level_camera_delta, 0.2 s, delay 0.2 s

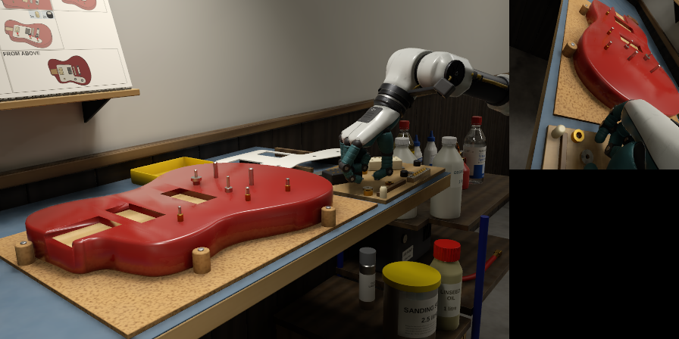R 193 237 832, 0 100 0, -92 0 -40, 14, tips 17 26 106, 17 68 108, 6 43 74, -10 40 66, -22 39 60. Base. Camera 258, -1 24 97, 100 4 0

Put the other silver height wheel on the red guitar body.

R500509500500500500501t500500500i501500500m500500500l500499500 B500500500
